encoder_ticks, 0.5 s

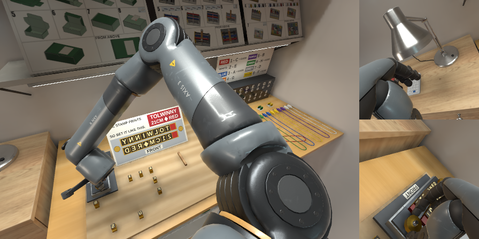R joints 111 49 -130 105 -123 44 -70, 548 -144 937, 0 0 -100, 98 -19 0, 12, tips 17 26 123, 25 66 125, 6 44 73, -13 40 65. L joints 64 65 -25 116 69 -102 52, 569 208 1303, 0 0 -100, -100 0 0, 96, tips 17 13 122, 29 -106 123, 6 -107 125, -18 -107 121. Torso joints 726. Base. Head -51 38. Camera 105 -68 1494, 50 -61 -61, -78 -63 0
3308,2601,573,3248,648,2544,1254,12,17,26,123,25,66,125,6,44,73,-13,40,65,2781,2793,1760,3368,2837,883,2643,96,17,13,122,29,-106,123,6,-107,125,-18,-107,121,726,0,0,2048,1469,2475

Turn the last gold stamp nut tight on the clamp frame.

3265,2479,629,3096,917,2822,1512,0,18,38,120,24,55,121,6,44,67,-13,40,59,2781,2793,1760,3366,2837,883,2643,96,17,13,122,29,-106,123,6,-107,125,-18,-107,121,725,0,0,2048,1471,2475
